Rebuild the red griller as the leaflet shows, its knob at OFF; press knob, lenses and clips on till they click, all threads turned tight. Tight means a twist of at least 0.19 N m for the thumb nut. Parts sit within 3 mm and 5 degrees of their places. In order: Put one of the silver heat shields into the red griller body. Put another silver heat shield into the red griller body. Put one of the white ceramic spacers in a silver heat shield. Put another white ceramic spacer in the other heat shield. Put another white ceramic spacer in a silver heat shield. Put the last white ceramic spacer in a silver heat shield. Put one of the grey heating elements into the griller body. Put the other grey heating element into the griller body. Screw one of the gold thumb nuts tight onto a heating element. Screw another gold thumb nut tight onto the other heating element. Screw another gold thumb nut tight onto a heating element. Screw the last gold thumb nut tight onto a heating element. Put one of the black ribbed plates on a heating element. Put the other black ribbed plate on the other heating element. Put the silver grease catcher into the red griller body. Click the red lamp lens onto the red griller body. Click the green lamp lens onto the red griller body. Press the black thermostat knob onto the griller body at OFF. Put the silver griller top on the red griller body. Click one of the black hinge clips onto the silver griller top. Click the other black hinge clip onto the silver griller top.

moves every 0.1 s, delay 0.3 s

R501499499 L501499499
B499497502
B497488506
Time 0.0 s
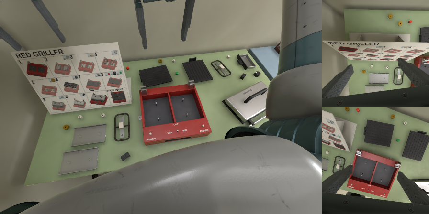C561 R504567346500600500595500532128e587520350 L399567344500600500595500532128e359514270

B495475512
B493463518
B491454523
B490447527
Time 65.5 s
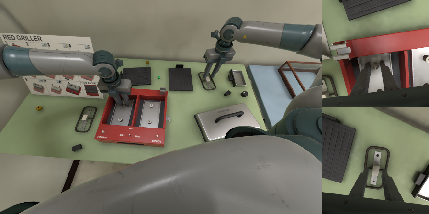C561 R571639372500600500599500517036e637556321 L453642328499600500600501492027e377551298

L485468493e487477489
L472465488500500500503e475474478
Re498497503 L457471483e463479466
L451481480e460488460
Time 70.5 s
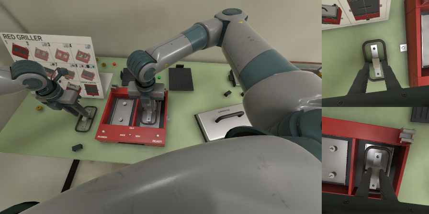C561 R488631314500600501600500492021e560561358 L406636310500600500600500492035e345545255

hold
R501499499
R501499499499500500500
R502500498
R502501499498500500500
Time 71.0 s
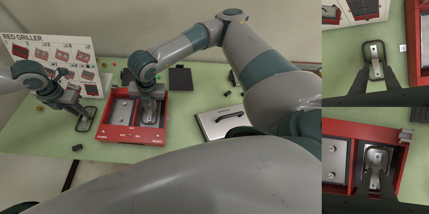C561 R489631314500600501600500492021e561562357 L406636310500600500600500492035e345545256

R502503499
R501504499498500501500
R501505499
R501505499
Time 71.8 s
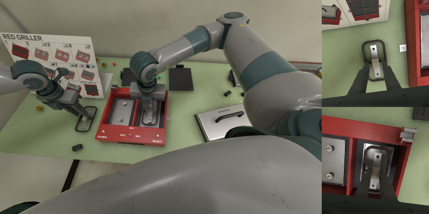C561 R489634314499600497600500492021e563564357 L406636310500600500600500492035e345545256

R501504499
hold
hold
R501500499500500500500
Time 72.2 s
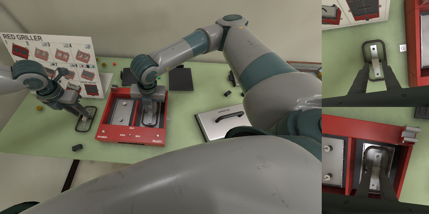C561 R489636314500600497600500492021e563566357 L406636310500600500600500492035e345545256

R501500499500500500510 L501501499
L501508498
L502516497500499501500
L502520497
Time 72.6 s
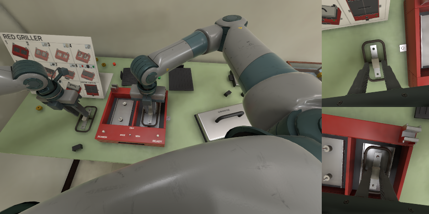C561 R489637314500600498600500492022e563566357 L406636310500600500600500492035e345545256

R501498500 L502519498
R501489500 L501512498
R501478503 L500505499500500500477
R499469514 L500500499
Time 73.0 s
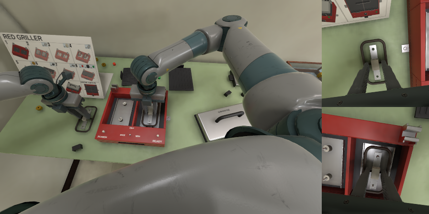C561 R489637314500600498600500492031e563566357 L407642309500600500600500493035e345548257

R498467527e509471502
R497476543
R497489550
R498498538
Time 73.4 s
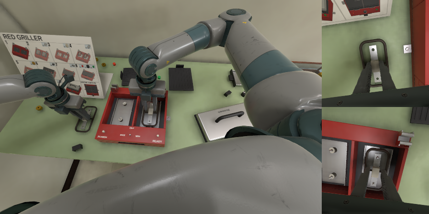C561 R489629317499600498600500492031e563562357 L406645309500600500600500493021e345550257

R499499519501500500500
hold
hold
hold
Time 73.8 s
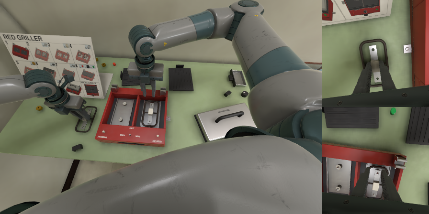C561 R487625332500600497600500492031e569556357 L406645309500600500600500493021e345550257

R499501521500501500503 L501488499
R497503544 L502476499
R495505560501501500500 L505460500e499478498
R495505563e500499500 L511450501e502472503
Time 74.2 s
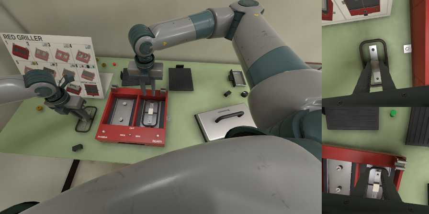C561 R487625333500600498600500492031e569556358 L406645309500600500600500493021e345550257

R495505563 L524452504e508474516
R496504563 L538461505e516480531
R496505563 L550478507e524487544
R496505564502500500503 L558489509e530493551
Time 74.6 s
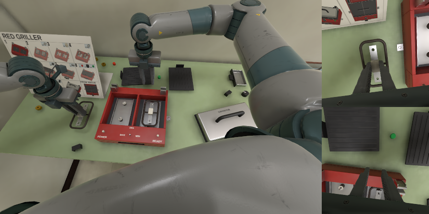C561 R485626354500600498600499491034e570556357 L409630309500600501600500493021e345543256

R495505564 L561496510500501500500e537496555
R494504563502500500504 L561498509e539499553
R494504561 L558501508e539502548
R494504559 L554504507e538505543
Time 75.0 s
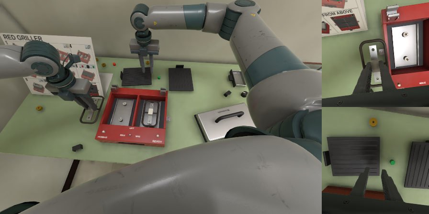C561 R483629377501600498600499491038e566556358 L426623312499600500600501493021e353538270

R495507554 L543510506e533510534
R496509546 L532516504e523513524
R497511531502501500500 L518518502e512516513
R498510518 L508515500e505512506
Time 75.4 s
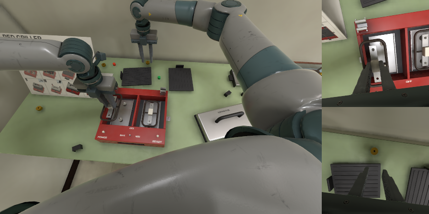C561 R481631399501600498600499491038e556556358 L447625315499600500600501492021e367538288

L502509499
hold
R501500499
R501500499
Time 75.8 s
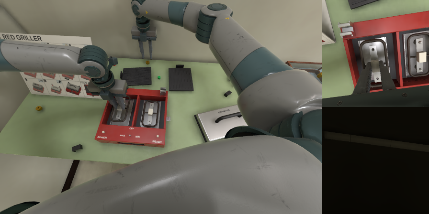C562 R480635410501600499600499490038e546558357 L453631316499600500600501492021e374542294

hold
hold
hold
R500498498 L500499498
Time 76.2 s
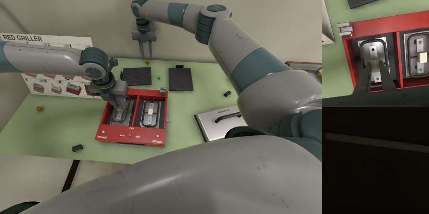C561 R480636410501600500600499490038e546559357 L453632317499600500600501492021e374543295

hold
R500498498
R500498499 L500499499
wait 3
L500499499
L500500499500500499500
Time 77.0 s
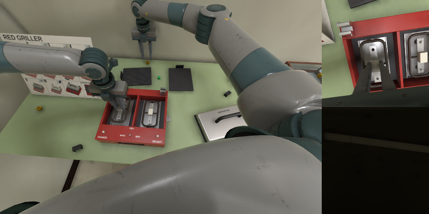C561 R480636410501600500600499490038e546559357 L453632316499600500600501492021e374543295

L500502498
L500503498
L500504498
L501505499
L501506499
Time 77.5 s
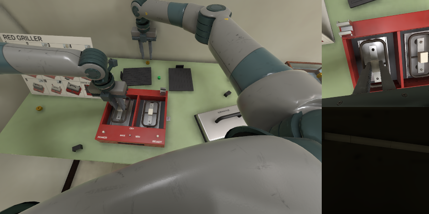C561 R480636410501600500600499490038e545559357 L453632316500600500600500492021e373543294

L501506499
L500505499
L500505499
L500504499
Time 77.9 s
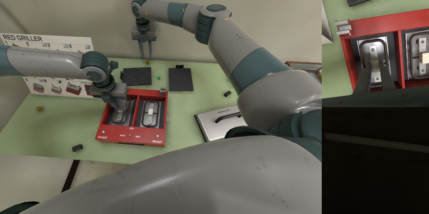C561 R480636410501600500600499490038e545559357 L453635316500600500600500492021e373545294

L501503499
L501502499
hold
hold
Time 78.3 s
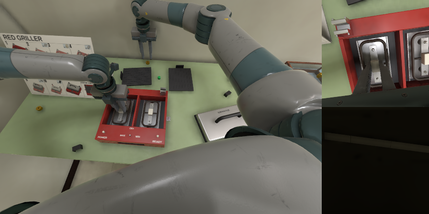C561 R480636410501600500600499490038e545559357 L453637316500600500600500492021e374547295

hold
R500506497 L500499499500500500510
R500513497501499501500
R501519497
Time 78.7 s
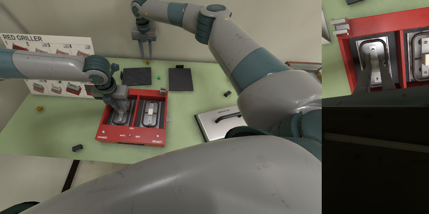C561 R480636410501600500600499490038e545559357 L453637316500600500600500492021e374547295

R501520498 L500498499
R501518498 L500488499
R500515498 L497477499500499500500
L485467500500496500500
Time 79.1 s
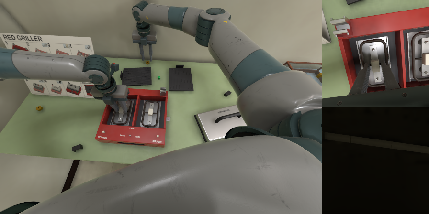C561 R479641410500600500600500491038e546561357 L453637316500600500600500492031e374547295

R500503498500500500477 L471466501500493500500
L455476502500488500500e468483466
L443489503500485500503e464491459
L437499503499483500500
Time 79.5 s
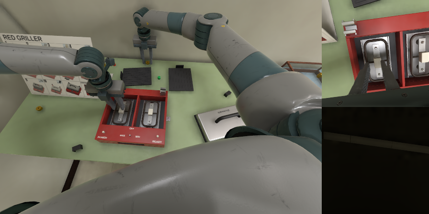C562 R479646410500600500600500491038e545564356 L449629316500600500600500495031e371543293

L438502503499484500500
R501499499 L458502501500489501500
L480501500500495501500
hold
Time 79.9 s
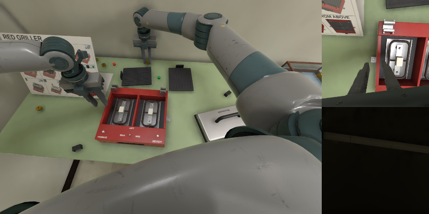C561 R479645410500600500600500491025e545564356 L429625318501600500599499514034e359538279

hold
hold
hold
hold
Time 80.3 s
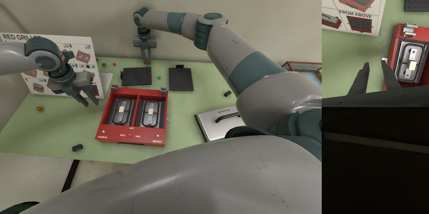C561 R480645410500600500600500491025e546564356 L421625318501600500598499520034e353539271

L502499499
hold
hold
hold
R501490493500497500500 L478501501500494500500
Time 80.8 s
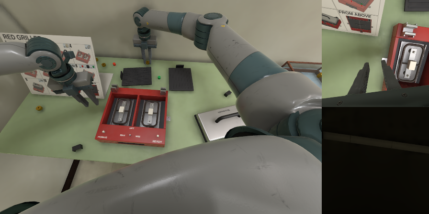C561 R480645410500600500600500491025e546564356 L421626318500600500598500520034e353539271

R502480485500493500500 L454502503500488500500
R505472468500484500500 L437504503500483500500e478504461
R506470450500475500500 L435504502500483500500e481503463
R509474436499467500500 L435504503501483501500
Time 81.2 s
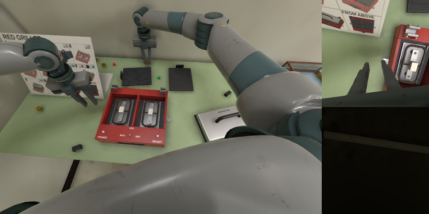C562 R479644408500600500600500493025e546564356 L417626319500600499597500524034e352539269

R510478431499464500500 L436503504501483501503
R511480429498463500500 L435504504500482501500
R510481428498463499500 L435503504500483501500
R510481427498463499500 L435504504500483501500e494503482
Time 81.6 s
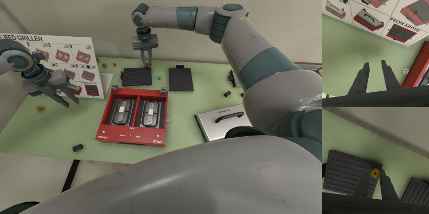C561 R482635391500600502597500525025e559559358 L394628321501600500590499544034e345541255

R509481428499462499500 L435504504500483501500e496501487
R510481428499462499500 L437503504500483501500
R510481428499463499500 L439503503501483501503
R509483430498464499500 L445506503501485501500
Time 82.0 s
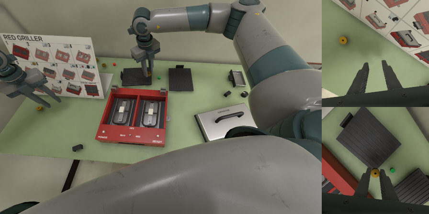C561 R485628366499600502575500566025e569555357 L370630322501600499578500563037e341543245

R509488434498465499500 L452508503500487502500
R508498443498470499500e489500501 L466510502500491502500
R507509455499476500500e491505501 L481511501
R505521471499485500500 L493507500500498501500
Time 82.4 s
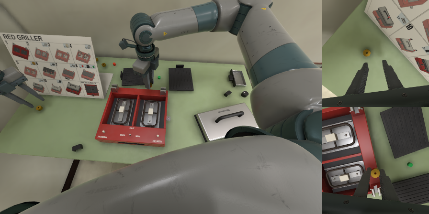C561 R488621341500600501538499592025e571551357 L348632324501600500563499577040e340544241

R503528484
R501525494 L501499500
R501520498500499500500
R501511499
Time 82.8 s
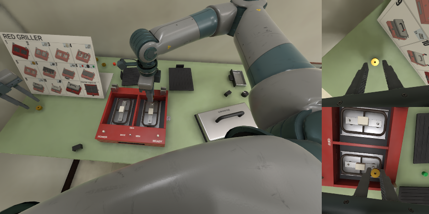C561 R490625326500600501512499599025e569552358 L340635324500600499558500581040e340546242

hold
hold
hold
hold
